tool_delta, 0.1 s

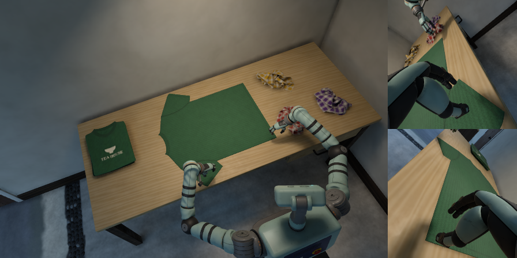R 372 1505 831, 0 100 0, -100 0 -5, 42, tips 13 12 104, 18 66 105, 4 67 105. L -50 1487 579, 0 100 0, -81 0 -59, 42, tips 13 -13 104, 18 -67 105, 4 -67 105. Base. Camera 2394, -8 86 50, 100 9 0

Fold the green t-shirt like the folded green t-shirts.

R491516522500500484499t500500500i500500500m500500500 L502514534500500513499t500500500i500500500m500501501 B500500500
